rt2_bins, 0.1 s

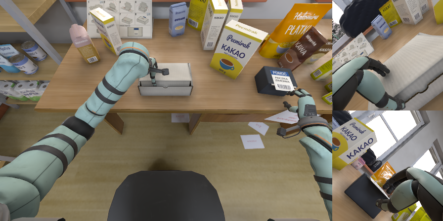R 464 -486 838, 74 -17 -66, 65 -11 75, 24, tips 13 21 104, 17 58 105, 4 57 105. L 564 47 858, 6 -15 -99, -100 -1 -6, 64, tips 12 -1 104, 18 -76 105, 3 -79 105. Base. Head 0 48. Camera 191 -1 1250, 47 0 -88, 0 -100 0

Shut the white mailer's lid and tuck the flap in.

0 128 128 128 128 128 128 180 128 128 128 128 128 128 128 128 128 127 127 127 133 139 127 38 129 129 129 128 127 128 128 127 128 128 128 128 128 128
